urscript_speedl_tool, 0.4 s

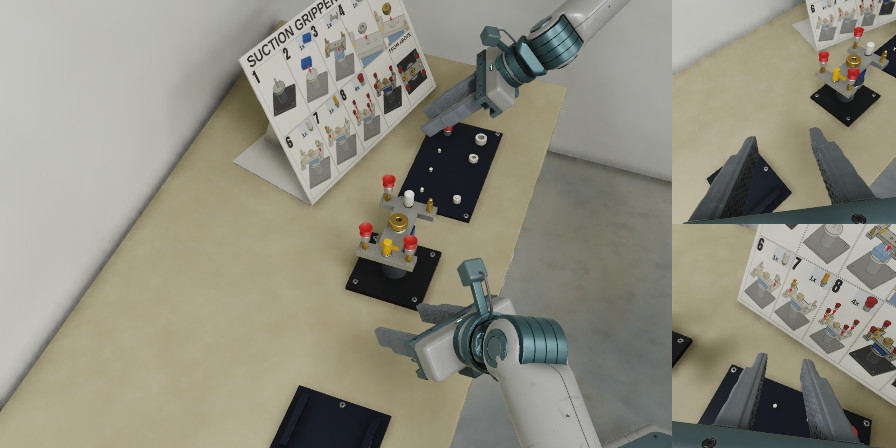R 176 1068 1207, -70 71 7, 11 1 99, 38. L 97 969 689, -41 68 61, 83 0 56, 58. Base. Camera 2062, 0 75 67, 100 -1 0

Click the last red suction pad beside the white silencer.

speedl(in_tool([-0.115, 0.186, 0.034, -0.19, -0.01, 0.20]), a=5) # right
rq_move(180) # right
speedl(in_tool([0.000, 0.001, 0.000, 0.00, 0.00, 0.00]), a=5) # left
rq_move(140) # left
set_base([0.000, 0.000, 0.000])
